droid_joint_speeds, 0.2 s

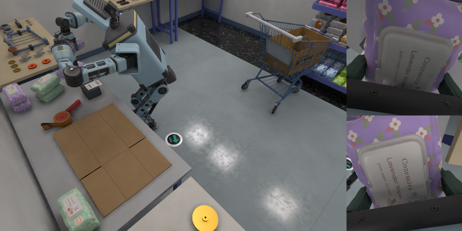R joints 122 40 -81 94 93 -100 -1, 542 -216 215, -1 0 -100, 83 -56 -1, 96. L joints 123 37 -80 110 97 -101 -42, 465 147 229, 1 0 -100, 90 -44 1, 98. Torso joints 380. Base. Camera -99 1477 1098, -8 -68 -73, -99 12 -1

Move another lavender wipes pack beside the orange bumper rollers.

[-0.23, -0.58, -0.17, -0.85, -0.28, 0.33, 0.75, 0.16, -0.15, -0.85, -0.20, -0.59, -0.25, 0.22, -0.75, 0.15, 0.004, 0.000, 0.000, 0.00]
